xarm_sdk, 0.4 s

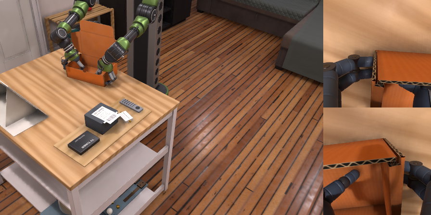R 635 -98 13, -6 -3 -100, 3 -100 3, 60, tips 0 -39 138, 12 38 139, -12 38 139. L 651 128 12, 5 0 -100, 4 -100 0, 5, tips 0 11 127, 12 -12 129, -12 -12 130. Base. Camera 1905 957 1051, -73 -27 -63, -40 91 6
right.set_servo_cartesian([634.5, -98.3, 13.4, 178.1, 3.5, 1.9])
right.set_gripper_position(403)
right.move_thumb(0.0, -38.9, 137.8)
right.move_index(11.5, 38.4, 139.3)
right.move_middle(-11.5, 37.7, 139.0)
left.set_servo_cartesian([651.3, 128.4, 12.3, 179.9, -3.1, 2.4])
left.set_gripper_position(36)
left.move_thumb(0.0, 10.5, 126.9)
left.move_index(11.5, -12.0, 129.1)
left.move_middle(-11.5, -11.7, 130.2)
base.move(0.0, 0.0, 0.0)

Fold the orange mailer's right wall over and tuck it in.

right.set_servo_cartesian([632.5, -100.1, 2.9, 176.4, 3.8, 1.3])
right.set_gripper_position(438)
right.move_thumb(0.0, -43.5, 140.7)
right.move_index(11.5, 37.7, 138.9)
right.move_middle(-11.5, 38.1, 139.0)
left.set_servo_cartesian([651.5, 129.0, 11.7, 180.0, -2.8, 2.4])
left.set_gripper_position(34)
left.move_thumb(0.0, 11.9, 127.3)
left.move_index(11.5, -12.4, 129.5)
left.move_middle(-11.5, -12.1, 130.3)
base.move(0.1, 0.0, 0.0)
